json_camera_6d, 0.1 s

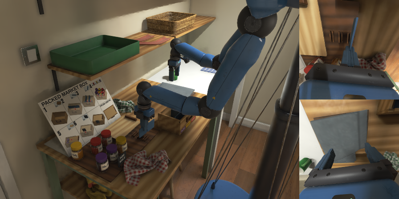R 167 -156 1607, 0 88 48, -45 43 -78, 94. L -28 146 1221, -1 87 49, 79 30 -53, 3. Base. Camera 815, 0 -88 -48
{"right": {"position": [0.167, -0.156, 1.607], "rotation": [0.892, 0.221, -0.394, -0.452, 0.429, -0.782], "gripper": 0.094}, "left": {"position": [-0.028, 0.146, 1.221], "rotation": [0.608, -0.380, 0.697, 0.794, 0.303, -0.527], "gripper": 0.003}, "base": [0.000, 0.000, 0.000]}

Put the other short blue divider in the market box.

{"right": {"position": [0.167, -0.156, 1.607], "rotation": [0.892, 0.221, -0.394, -0.452, 0.429, -0.782], "gripper": 0.094}, "left": {"position": [-0.021, 0.118, 1.212], "rotation": [0.712, -0.335, 0.617, 0.702, 0.342, -0.624], "gripper": 0.000}, "base": [0.000, 0.000, 0.000]}
